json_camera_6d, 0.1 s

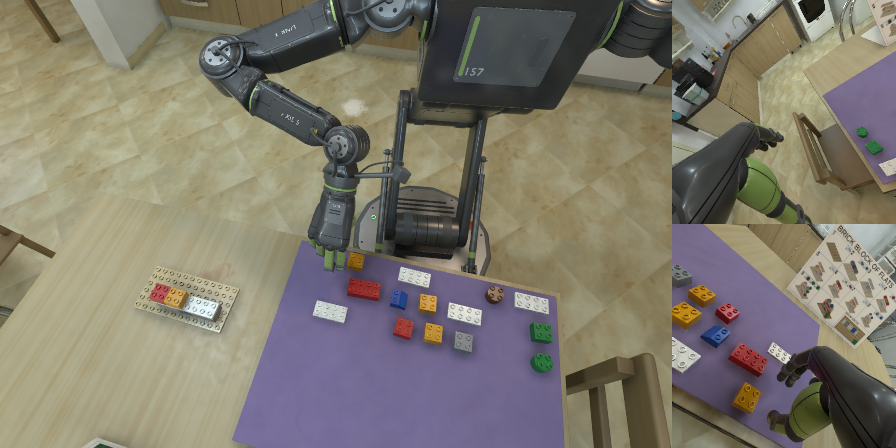R 8 57 758, 0 53 85, -25 82 -52, 39, tips 15 20 124, 23 74 125, 6 74 125, -10 40 66, -21 39 60. L 551 25 490, 0 53 85, 11 -84 53, 96, tips 15 12 123, 21 -106 124, 4 -106 125, -13 -107 122, -28 -104 102. Base. Camera 738, -1 -53 -85
{"right": {"position": [0.008, 0.057, 0.758], "rotation": [0.969, 0.209, -0.134, -0.249, 0.820, -0.516], "gripper": 0.039, "thumb": [0.015, 0.020, 0.124], "index": [0.023, 0.074, 0.125], "middle": [0.006, 0.074, 0.125], "ring": [-0.010, 0.040, 0.066], "little": [-0.021, 0.039, 0.060]}, "left": {"position": [0.551, 0.025, 0.490], "rotation": [-0.994, -0.093, 0.063, 0.112, -0.842, 0.528], "gripper": 0.096, "thumb": [0.015, 0.012, 0.123], "index": [0.021, -0.106, 0.124], "middle": [0.004, -0.106, 0.125], "ring": [-0.013, -0.107, 0.122], "little": [-0.028, -0.104, 0.102]}, "base": [0.000, 0.000, 0.000]}

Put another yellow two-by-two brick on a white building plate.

{"right": {"position": [0.037, 0.053, 0.765], "rotation": [0.970, 0.206, -0.132, -0.244, 0.822, -0.514], "gripper": 0.039, "thumb": [0.015, 0.020, 0.124], "index": [0.023, 0.073, 0.125], "middle": [0.006, 0.074, 0.125], "ring": [-0.010, 0.040, 0.066], "little": [-0.021, 0.039, 0.059]}, "left": {"position": [0.551, 0.025, 0.491], "rotation": [-0.994, -0.092, 0.063, 0.112, -0.842, 0.528], "gripper": 0.096, "thumb": [0.015, 0.012, 0.123], "index": [0.021, -0.106, 0.124], "middle": [0.004, -0.106, 0.125], "ring": [-0.013, -0.107, 0.122], "little": [-0.028, -0.104, 0.102]}, "base": [0.000, 0.000, 0.000]}
